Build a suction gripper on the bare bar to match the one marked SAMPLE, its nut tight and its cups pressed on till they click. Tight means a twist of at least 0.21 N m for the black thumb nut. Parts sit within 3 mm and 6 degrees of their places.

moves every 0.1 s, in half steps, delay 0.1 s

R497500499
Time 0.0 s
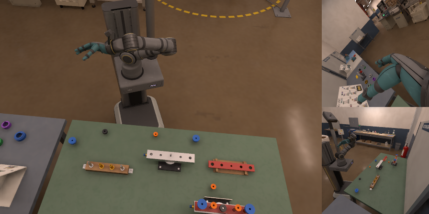C557 R418658413422511438443530577081t513490603i518589604m503590605e511694469

Rm500499500
Ri498500500m500484499
Ri496500500m500463488
R499500498i496500500m501452468
Ri497500500m502462462
Rm502482471
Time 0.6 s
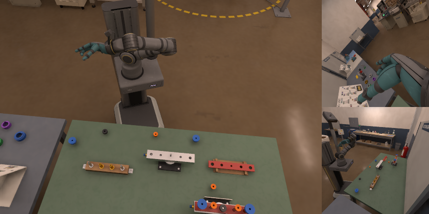C557 R418658413422511438443530577062t513490603i514589604m505539573e511694469

Rm501495487
Rm500498494
Rm500500496
Rt500506501i499495501
R497498499t500511501i499489501
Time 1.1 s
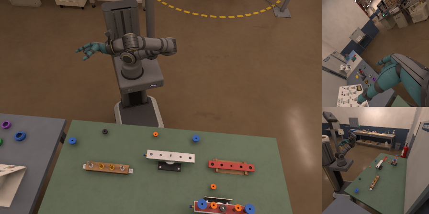C557 R418658413422511438443530577057t513492604i513586605m505537563e511694469

Rt500512501i500488501
Rt500513500i500487500
Rt500512500i500488500
Rt500512500i500488500
Rt500513500i500488500
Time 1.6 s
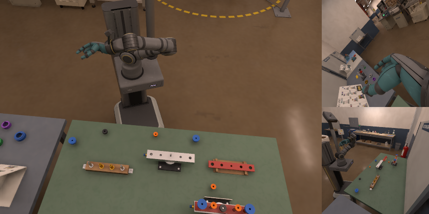C557 R418658413422511438443530577031t513509605i513568605m505537563e511693469

Rt500511500i500489500
Rt500509500i500495500
Rt500502500i500496500
Ri500499500
Rt500502499i500494499m500500499
Rt500502500i500499500m500499500
Rt500504499i500497499m500500499
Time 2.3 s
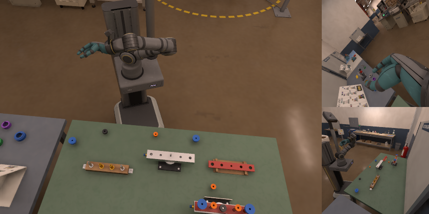C557 R418658413422511438443530577013t513521604i513556605m505536562e511693469

Rt500506499i500496499m500500497
Rt499500500i500501500m500501500
Rt500499501m500500501
Rt500497501
hold
hold
hold
hold
R497500497
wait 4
B502503497
B507511490
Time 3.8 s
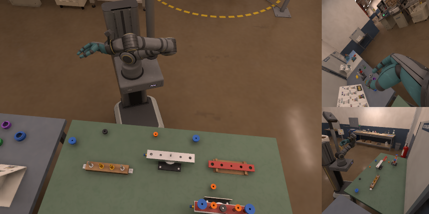C557 R417658413422511438443530577013t513521605i513557605m505537562e511693468

B514522479
B521533468
B528542459
B533549453
B537553448
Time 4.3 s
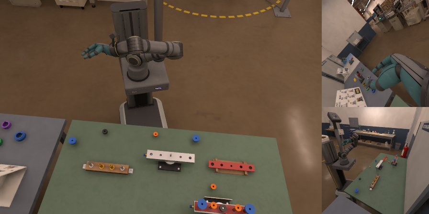C557 R427658411415511448453530583013t513521605i513557605m505537562e527693455

B539555445
R499500496 B539555445
B536553447
B532548452
B527541460
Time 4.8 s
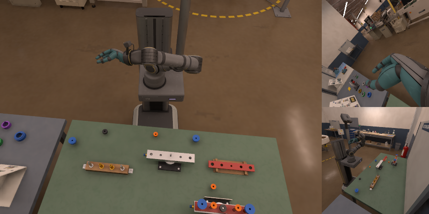C557 R441658404407511465469530590013t513521605i513557605m505537562e547693429

B521532469
B514522479
hold
hold
hold
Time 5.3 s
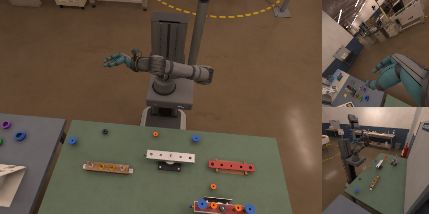C557 R446658401405511471475530592013t513521605i513557605m505537562e553693420

hold
hold
hold
hold
hold
R499498496500496500500
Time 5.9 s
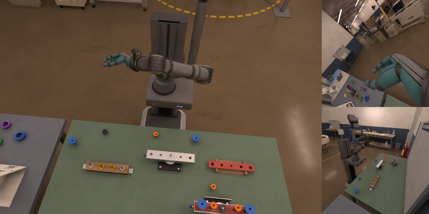C557 R446658402405511471475530592013t513521605i513557605m505537562e553693420

R498496488499488498500
R498490473499472496500
R498482456498456494500e508466542
R502472437497436493500e507454562
R507462422494420496500e502442578
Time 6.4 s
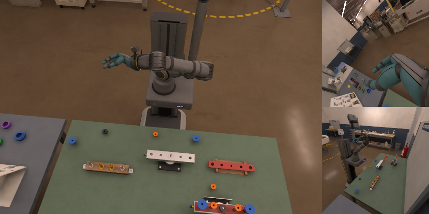C557 R446655396413513453459531586013t513521605i513557605m505537562e554689425

R512450410492408501500e495430598
R517436406487400509500e481420612
R519426405480398516500e461414622
R514422409472400522500e439412624
R500426416467412526500e415414618
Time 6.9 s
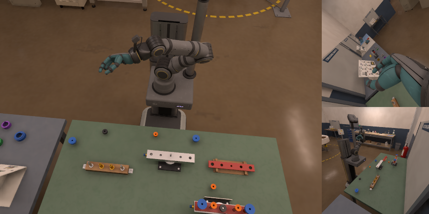C557 R451644377457503410415533542014t513521605i513557605m505537562e550675445

R479444424463428525500e391418606
R454474425464448523500e372424584
R433516421470470516500e357434557
R418568409484490508500e349446526
R416624398503508501500e350460495
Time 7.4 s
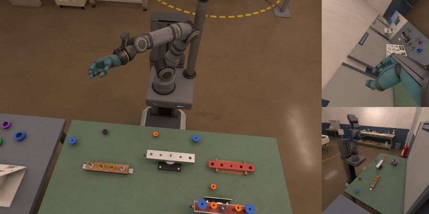C557 R444638362491479402403525503014t513521605i513557605m505537562e528661461

R426676387525518497500e358472465
R450718386545524494500e375486437
R479748395564526495500
R507764412578524498500
R531762435585520499500e445516401
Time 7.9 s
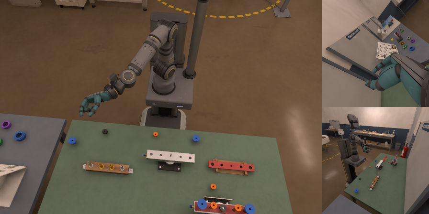C557 R434682341476511403406523525014t513521605i513557605m505537562e505657451

R546746459588516500500e463520405
R557718480584510502500e481522413
R557682497577506505500e495522425
R550642507564504505500e500520440
R538602511548502503500e504516455
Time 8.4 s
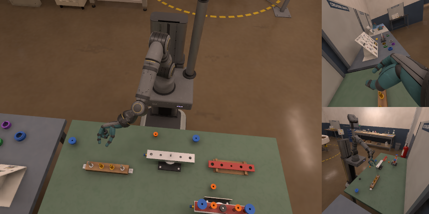C557 R443719338470553420408506538014t513521605i513557605m505537562e500661435

R524562508531502503500
R512532504
hold
R500504500502500499500
hold
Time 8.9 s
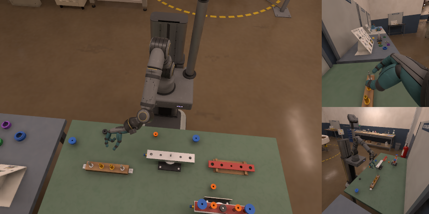C557 R446728339469563428408500539014t513521605i513557605m505537562e500663431

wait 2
R497520497500498500500
R495544493
R491580488500494500500
R491606482502492499500
R488626481502492499500
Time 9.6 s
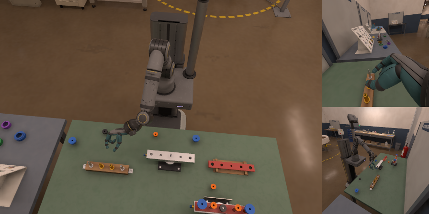C557 R445737338471563428407500537014t513521605i513557605m505537562e499665426

R488630481502492499500
R490616485500492500500
R493592488
R495558493
R497530497
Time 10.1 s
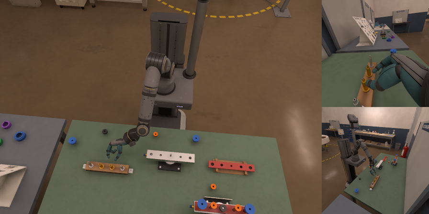C557 R444756335474563427406500533014t513521605i513557605m505537562e496674414

hold
hold
hold
hold
R496508491
R495514482
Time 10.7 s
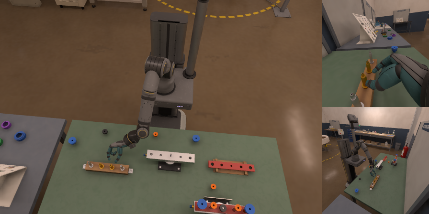C557 R443759334474563427406500533014t513521605i513557605m505537562e496675413

R493522475
R491524471t500504500i500499500
R491524471t500506500i500497500
R492522473t500506500
R493516481t500505500i500496500
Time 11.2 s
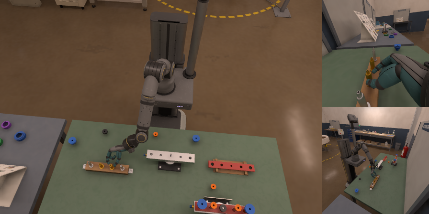C557 R442764329474563427406500533007t513526605i513555605m505537562e494680409

Rt500505500i500496500
Rt500505500
Rt500500499i500496500
Rt500503499i500498500
Rt500507497i501495498m500500498
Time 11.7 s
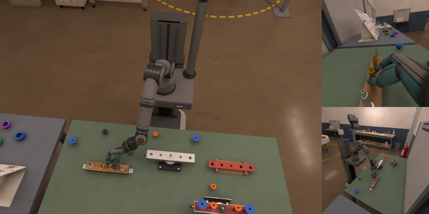C557 R441765328474563427406500533005t513527605i513552605m505537562e494681408

Rm500500497
Rt501508498i501495498
Rm500500497
Rt500507499m500500497
Rt500505499i500496499
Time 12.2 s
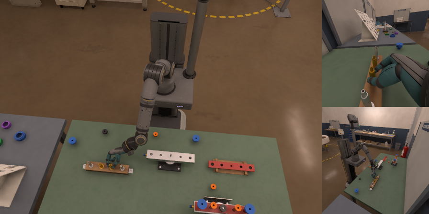C557 R441765328474563427406500533003t513529604i513552605m505537558e494681408

Rm500500498
R500486500
R499464498
R504436499500498500500
R511412502500496500500
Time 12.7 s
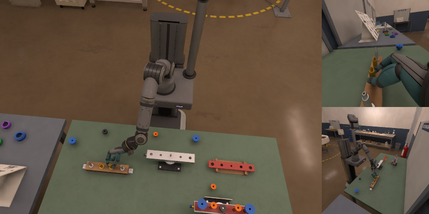C557 R442759328475563427405500533003t513529605i513553605m506537556e494679409

R527392504500490500500
R550382507500484500500
R576388507500480500500
R601404511500476500500
R621428513500474500500i501495499
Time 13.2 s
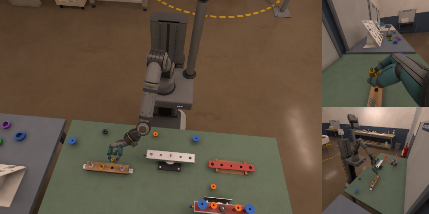C557 R452741329481563425403500524003t513529605i513553605m506537556e499668422

R634450515500474500500t501506498i501494498
R643466516502474499500m500500499
R645478515502476499500
R647486514502476499500i501494499
R647492514500476500500
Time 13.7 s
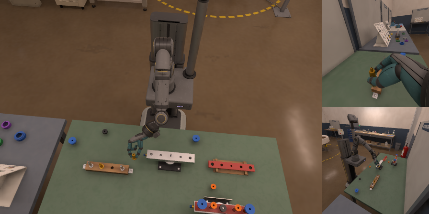C557 R482733332495563423400500506003t513529604i513552605m506537556e505662432

R649496515500476500500
R648500516499476498500
R648500516499476498500
R648502516500476500500
R649504515500476500500
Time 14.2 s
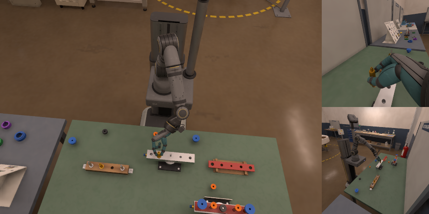C557 R510733335508563423400500490003t513529604i513552605m506537555e510661435

R649508515500476500500
R642516514502476499500
R634528513502476499500
R608542512502480499500
R576550507
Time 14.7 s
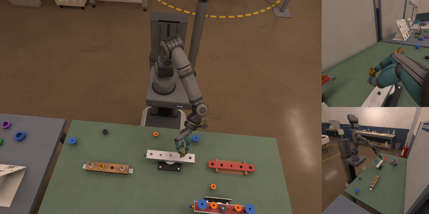C557 R536738337518564425403500476003t513529604i513552605m506537555e515663431

R540548504499492498500
R518532502
hold
hold
hold
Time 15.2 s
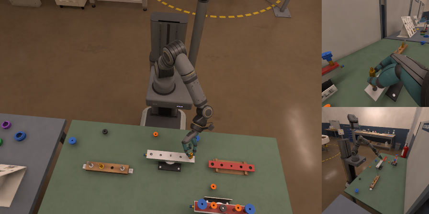C557 R540743337521563425404500473003t513529604i513552605m506537555e517665427

hold
R501502502501500504500
R503506503501500508500
R503510503
R503512501
R500514500
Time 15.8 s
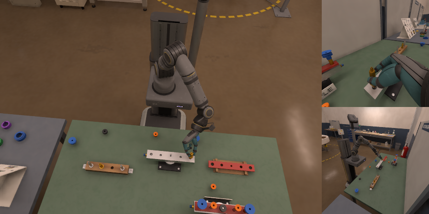C557 R541745338519564426404497473003t513529604i513552605m506537555e518666426

R497516499
R497518499
R498520501
R498520501
R498518501
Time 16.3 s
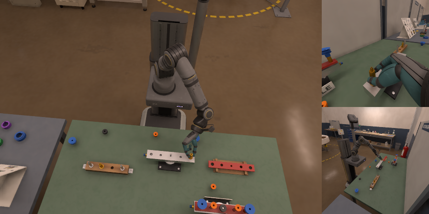C557 R541748338518564426404497473003t513529604i513552605m506537555e519667424

R497512499
hold
hold
hold
R498500501
hold
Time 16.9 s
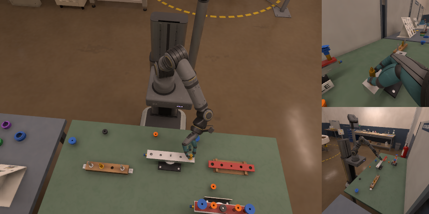C557 R541750338519564426404497473003t513529604i513552605m506537555e519668423

Rt501504499i500495498
Rt500501500i500498500
R498498501t500499500i500501500
Rt500499500i500502500
Rt500498500i500502500
Rt500498500i500503500
Rt500494500i500504500m500500501
Ri500503500m500501503
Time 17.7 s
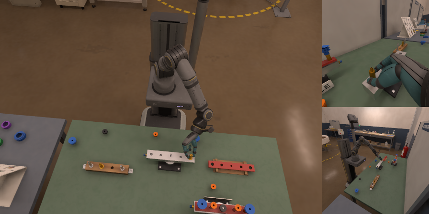C557 R541749338519564426404497473007t513527605i513556606m506537555e519668423

hold
R497498503m500500505
R491484516t500499500m500499503
R479472529500502500500t500501500i500498500m500499503
R446464527500508500500
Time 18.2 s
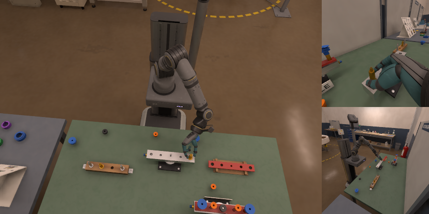C557 R540748340518564426404497473013t512522604i513558606m506537561e518666425

R410464516502514499500t500501500m500500502
R377468498501522497500
R360474487501524497500
R352484484499526498500
R350494483500526500500
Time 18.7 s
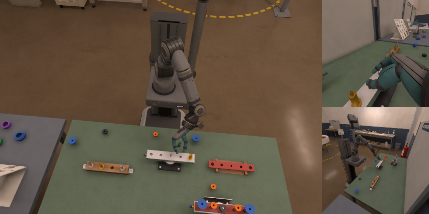C557 R522743341511564424401498483011t513523605i513556606m506536562e513662432

R350506483500528500500
R350516483499528498500
R352528482499528498500
R354538483499526498500
R354544483500526500500
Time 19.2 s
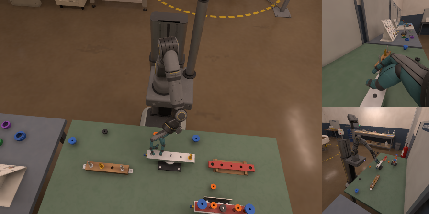C557 R491745337497564423400499503011t513523605i513556606m506536563e508663429

R357550484500526500500
R359554484499526498500
R365556483499526498500
R384550487499522498500
R406540489500518500500
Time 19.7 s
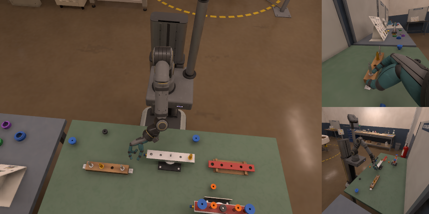C557 R464755334485564425402500519011t513523605i513556606m506536563e502670418

R440526493
hold
hold
hold
R498500501
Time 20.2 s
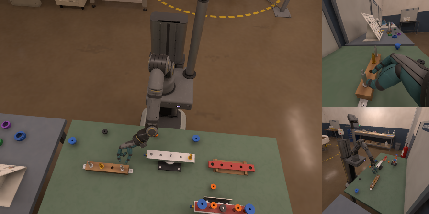C557 R457759334482564426403500524011t513523605i513556606m506536563e500672415

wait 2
R497506493
R495514482e490516485
R494522474
R493526471t500503500i500497500
R493524471t500505500i500494500
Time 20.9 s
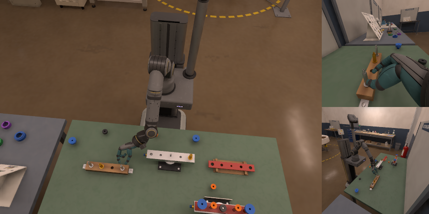C557 R456761331481564426403500524011t513523605i513556606m506536563e498675412

R492522473
R495516482t500505500i500494500
R496510491t500505500i501494500
Rt500503500i501494500
Rt500503499i500496499
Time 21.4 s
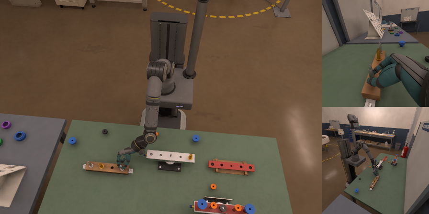C557 R455764327481564426403500524002t513528605i513549606m506536563e497678409

Rt501506498i501493497m500500498
Rm500500497
Rt501509498i502491498
Ri501492498m500500497
Rt500508498m500500497
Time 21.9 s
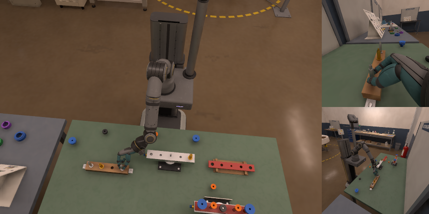C557 R455765327482564426403500524001t513529605i514548606m506537560e497678409

hold
R499496498
R499476498m500500498
R504450499
R521426505500498500500
R547416510500492500500
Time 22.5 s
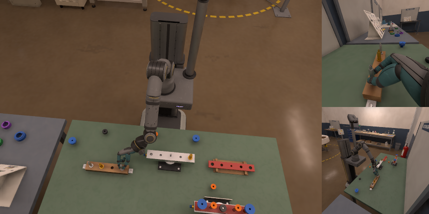C557 R455761327482564426403500524001t512529605i513548606m506537556e498676412

R583420515500486500500
R612432519500482500500
R633442522500478500500
R640448523500478500500
R644448524500476500500
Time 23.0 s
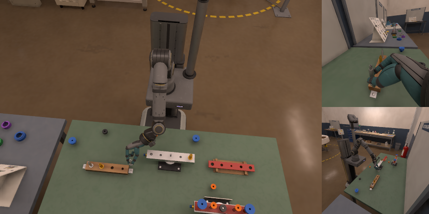C557 R473747330489564424401500514001t512529605i513548606m506537556e504667423

R645450526500476500500
R645452526502476499500
R645454526502476499500
R647460525502474499500
R647468525500474500500
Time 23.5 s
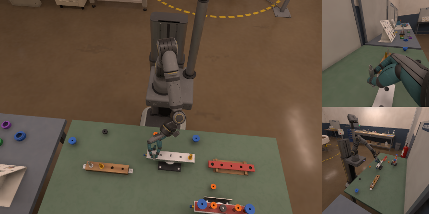C557 R501738334501564423400500499001t512529605i513548606m506537556e510662432

R640492523499476498500
R628518519499478498500
R594540515500484500500
R559552509500488500500
R527540504
